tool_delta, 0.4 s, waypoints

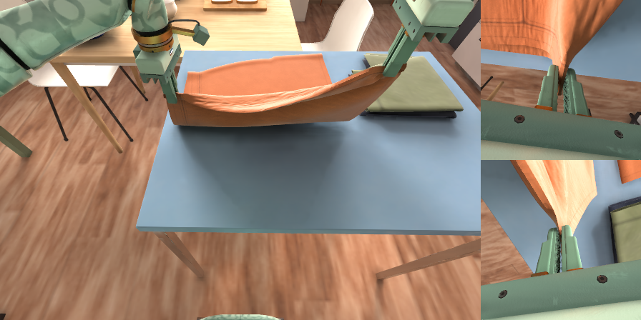R 265 236 364, 1 100 1, 12 -1 99, 5. L -155 345 422, 0 100 1, -11 1 -99, 9. Base. Head 0 55. Camera 474, 0 82 57, 100 0 0

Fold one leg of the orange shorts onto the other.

R500514478500499502495 L499492488500500500498 B500499500
